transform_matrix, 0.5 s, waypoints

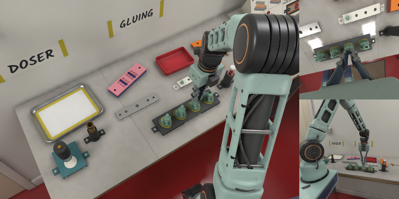R 394 -239 87, 1 1 -100, 1 -100 -1, 11. Base. Camera 37 204 906, 45 -29 -84, -52 -85 1
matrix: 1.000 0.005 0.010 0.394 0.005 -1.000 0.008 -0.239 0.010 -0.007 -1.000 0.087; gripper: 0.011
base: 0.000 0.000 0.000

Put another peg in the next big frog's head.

matrix: 1.000 0.005 0.009 0.394 0.005 -1.000 0.007 -0.239 0.009 -0.007 -1.000 0.085; gripper: 0.024
